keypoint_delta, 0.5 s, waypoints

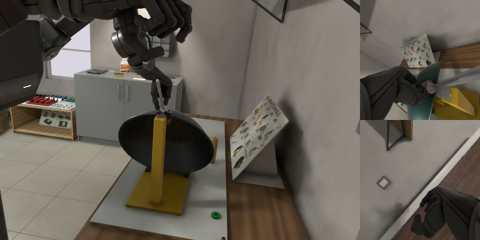R -6 30 353, 63 77 -10, 76 -64 -12, 10, tips 14 23 90, 14 56 92, 5 36 62, -9 34 55, -18 33 50. L -40 221 744, 0 100 0, -76 0 -65, 0, tips 13 -30 105, 14 -49 106, 5 -36 59, -8 -34 52, -18 -33 47. Base. Camera 538, 3 33 94, 100 -8 0

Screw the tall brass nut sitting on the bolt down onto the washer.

R500500501500500500500500500t500500500i500500500m500500499r500500500l500500499 L500500501496500514506500484t500495499i501506498m500500499r500499500l500499500 B500500500
